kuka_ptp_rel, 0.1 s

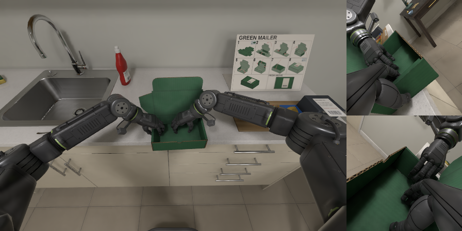R joints 72 32 -88 83 104 -54 -52, 512 -39 925, 0 0 -100, -4 100 0, 44, tips 13 9 105, 18 66 105, 3 66 105, -10 68 102, -23 70 92. L joints 51 40 -60 99 81 -65 -39, 489 93 936, 5 1 -100, -11 99 0, 24, tips 12 -37 103, 17 -71 107, 3 -76 106, -11 -78 103, -23 -81 89. Torso joints 780. Base. Head 0 48. Camera 127 4 1450, 67 0 -74, 0 -100 0

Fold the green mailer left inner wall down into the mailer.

R: PTP_REL {A1 0.01, A2 -0.02, A3 -0.01, A4 0.01, A5 -0.03, A6 0.00, A7 0.05}
R: GRIP(29.3)
R: SET_index({index_x -0.5, index_y 1.8, index_z -0.1})
L: PTP_REL {A1 -0.15, A2 0.14, A3 0.02, A4 0.01, A5 0.04, A6 0.10, A7 -0.18}
L: GRIP(9.0)
L: SET_thumb({thumb_x -0.3, thumb_y 0.2, thumb_z -0.9})
L: SET_index({index_x 0.3, index_y -1.0, index_z 0.5})
L: SET_ring({ring_x 0.0, ring_y 1.2, ring_z 0.0})
